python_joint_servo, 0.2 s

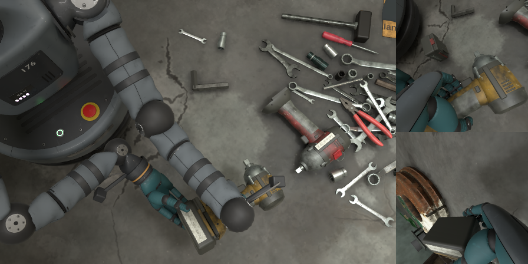R joints 75 3 -116 96 3 -80 -88, 512 82 212, 91 37 19, 28 -22 -93, 96, tips 15 -9 124, 21 108 123, 4 108 125, -13 106 121, -27 99 105. L joints 66 -7 16 40 -24 -111 172, 573 201 193, 49 4 -87, 87 -6 49, 45, tips 13 -20 124, 22 -83 125, 4 -77 125, -13 -75 122, -26 -79 109. Torso joints 19. Camera 512 130 1114, -16 11 -98, 60 80 -1
right.servo_j([1.306, 0.061, -2.018, 1.669, 0.045, -1.400, -1.534])
right.gripper.move(0.096)
right.move_thumb(0.015, -0.009, 0.124)
right.move_index(0.021, 0.108, 0.123)
right.move_middle(0.004, 0.108, 0.125)
right.move_ring(-0.013, 0.106, 0.121)
right.move_little(-0.027, 0.099, 0.105)
left.servo_j([1.159, -0.129, 0.285, 0.703, -0.410, -1.944, 3.008])
left.gripper.move(0.045)
left.move_thumb(0.013, -0.020, 0.124)
left.move_index(0.022, -0.083, 0.125)
left.move_middle(0.004, -0.077, 0.125)
left.move_ring(-0.013, -0.075, 0.122)
left.move_little(-0.026, -0.079, 0.109)
torso.move(0.019)

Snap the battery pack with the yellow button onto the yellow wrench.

right.servo_j([1.305, 0.061, -2.018, 1.671, 0.043, -1.403, -1.533])
right.move_thumb(0.015, -0.011, 0.124)
right.move_index(0.021, 0.107, 0.123)
right.move_middle(0.004, 0.105, 0.125)
right.move_ring(-0.013, 0.105, 0.121)
right.move_little(-0.028, 0.103, 0.103)
left.servo_j([1.166, -0.130, 0.285, 0.708, -0.410, -1.958, 3.004])
left.gripper.move(0.030)
left.move_thumb(0.013, -0.056, 0.112)
left.move_index(0.021, -0.060, 0.121)
left.move_middle(0.005, -0.063, 0.121)
left.move_ring(-0.012, -0.070, 0.121)
left.move_little(-0.027, -0.075, 0.109)
